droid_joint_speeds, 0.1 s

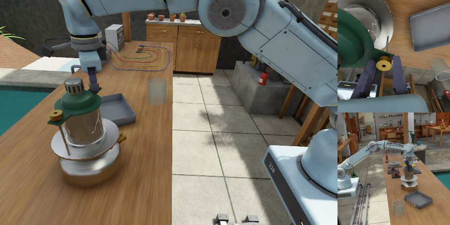R joints 2 54 -27 50 -7 95 103, 714 -143 234, 1 0 -100, 43 -90 1, 33. Torso joints 577. Base. Camera 504 343 460, -1 -84 -55, -100 -2 5

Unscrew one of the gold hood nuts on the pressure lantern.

[-0.22, -0.02, -0.48, 0.24, 0.41, -0.09, 1.69, 0.54, 0.000, 0.000, 0.000, 0.00]
